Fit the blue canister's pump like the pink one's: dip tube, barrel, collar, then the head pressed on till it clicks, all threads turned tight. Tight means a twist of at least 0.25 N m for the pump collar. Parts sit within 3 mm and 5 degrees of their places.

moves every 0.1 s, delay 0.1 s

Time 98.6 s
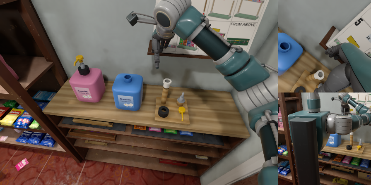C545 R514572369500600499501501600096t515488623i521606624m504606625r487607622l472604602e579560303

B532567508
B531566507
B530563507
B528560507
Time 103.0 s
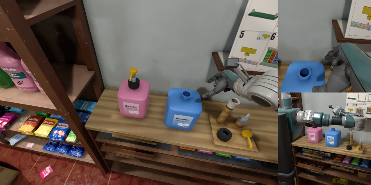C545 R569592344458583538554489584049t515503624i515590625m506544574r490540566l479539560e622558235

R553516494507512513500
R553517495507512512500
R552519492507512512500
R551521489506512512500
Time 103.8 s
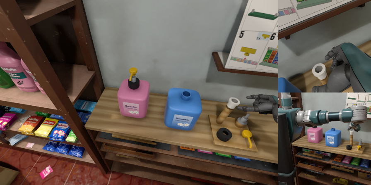C545 R607606339451560563578498563049t515503624i515590625m506544574r490540566l479539560e620545218

R507505497
hold
R499499500
hold
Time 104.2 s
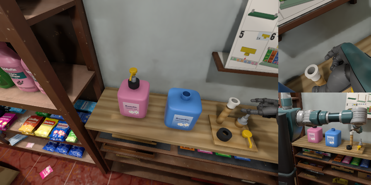C545 R611608338451558565580500561049t515503624i515590625m506544574r490540566l479539560e620548216

R498500502t500505500i501495500
R494504510
R491508517i500495500
R489511521t500504500i500496500
R489512520500501500500t500504500
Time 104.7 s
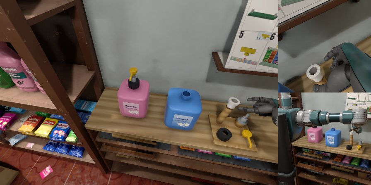C545 R609611343451558565580500561042t515507624i515585625m506544574r490540566l479539560e621551222

R489511516t500512499i501488499m500500499r500500499l500500499
R491508510t499500500i500499500m501500500r500501500l501500500
Rt500499500
Rt500496500m500500501r500500501
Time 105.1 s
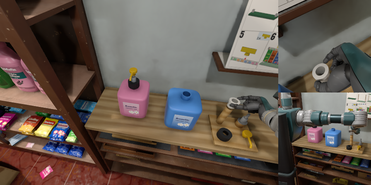C545 R605615348451558565580500560033t515514624i516578625m506544574r490540566l479539559e622555228

hold
hold
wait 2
R498498499
hold
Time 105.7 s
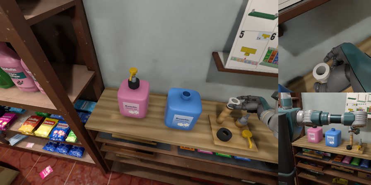C545 R605615348451557566580500560037t515511624i515582625m506544575r490540566l479539560e622555228

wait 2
R498499499500501500500t500506500i500495500
R498499500500502500500
R498499500500502500500t500506500i500495500
R498499499500502500500t500504500i500495500
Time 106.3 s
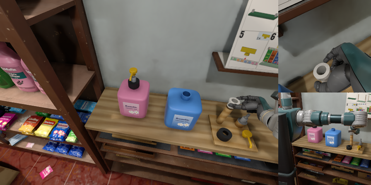C545 R605615349452558566581500558030t515516624i515577625m506544575r490540566l479539560e622555228

R498499499500502500500t500503500i500495500
R498499499500503500500t500503500i500495500
R498499499500503500500t500499500i500499500
R498499499500503500500t500507499i500493499m500500499r500500499l500500499
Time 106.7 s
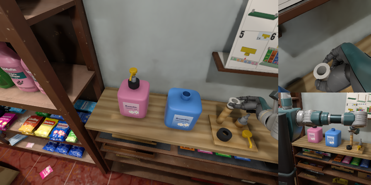C545 R605615349454558568583501556026t515518624i515574626m506544575r490540566l479539560e622555228

Rt501515498i502485497m500500497r500500497l500500497
R498497499501502500500t501520496i502480495
R498489498m500500497r500500497l501500497
R499479498t501521495i502479494m500500497r500500497l501500497
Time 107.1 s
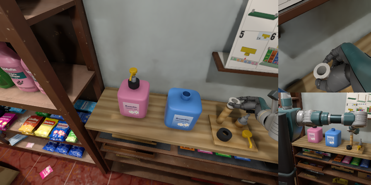C545 R604614349456557570585500553023t515520624i515572625m506544572r490540564l479539557e622555228

R500466498501501499500t502521495m500500497r500500497
R499457497502500499500m500500497r500500497l500500498
R497453495503500499500m500500497r500500497l500500498
R497453492505500499500
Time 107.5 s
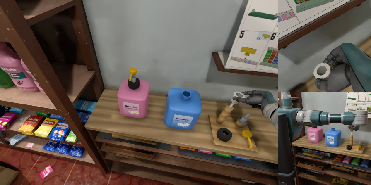C545 R605601348457556571585499553023t515520624i515572625m506544568r491540560l479539554e621551222

R497455488507500499500m500500497r500501498l500501498
R495457485508500499500
R490460488506502499500m500500497r499501498
R483464496502504500500
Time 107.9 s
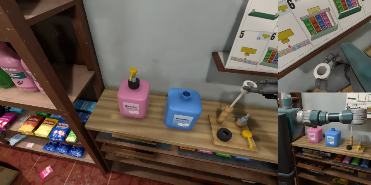C545 R604585344458551575585494552023t515520624i515572625m506544565r491540558l479540552e620547216

R468473507499509501500t501521495m500501498r499501499l500501499
R453481515498513502500
R445484519497516502500
R443484519497517502500r500502499
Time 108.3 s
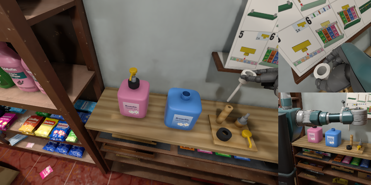C545 R590572347469551580592494539023t515520624i515572625m506545562r490541556l478541551e622554230

R443485518497517502500e485530594
R442485517497517502500
R442484516496517501500
R443486515496516501500e452499587
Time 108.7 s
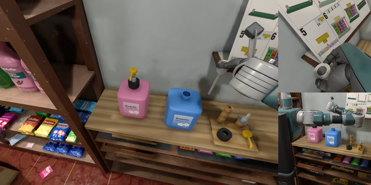C545 R572567353484554583598498520023t515520624i515572625m506545562r490543556l478541551e616562259

R453491512498513501500e463469559
R467497508499510501500
R483503503499507501500
R491511501e493470505
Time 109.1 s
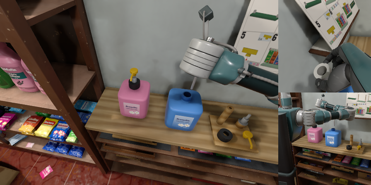C545 R555564357499557582600500501023t515520624i515572625m506545562r490543556l478541551e602556285

R497512500500501500500
hold
hold
hold
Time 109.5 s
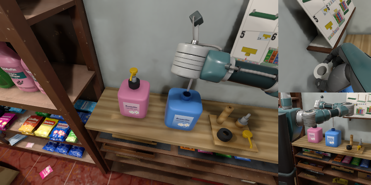C545 R553568358501557582600500498023t515520624i515572625m506545562r490543556l478541551e600548287

hold
R498509498
R499521497499500500500
R499537497
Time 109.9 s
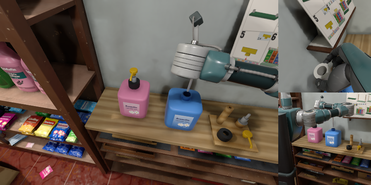C545 R552569358501557582600500498023t515520624i515572625m506545562r490543556l478541551e600549287

R499547498499500500500e503521499
R499554498e502527498
R499554498e501537497
R499548498e499540496
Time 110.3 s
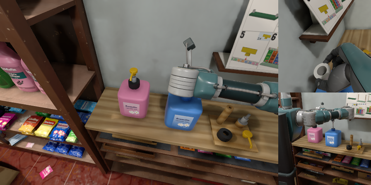C545 R553590357501559581600501498023t515520624i515572625m506545562r490543556l478541551e600562287

R499539499e499534495
R499527499e500523495
R498520498e500517496
R498515499e501513496
